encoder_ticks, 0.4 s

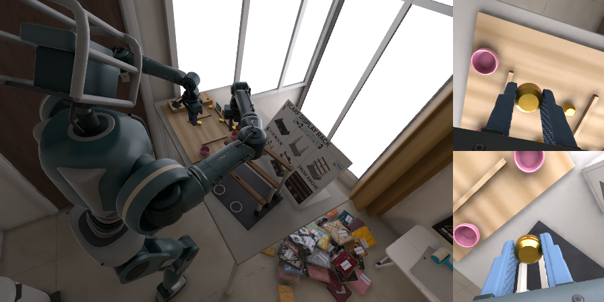R joints 88 7 -90 58 89 -89 6, 567 -32 166, 0 0 -100, 70 -71 0, 28. L joints 96 36 -101 101 -87 82 48, 460 140 166, 0 0 -100, 26 97 0, 28. Torso joints 397. Base. Camera -68 -487 869, 53 41 -74, 67 -74 8
3051,2133,1021,2706,3057,1040,2111,28,3137,2462,904,3193,1062,2982,2598,28,397,0,0,2048

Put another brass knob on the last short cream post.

3079,2155,1041,2739,3069,1006,2111,0,3137,2462,904,3193,1062,2983,2599,0,397,0,0,2048
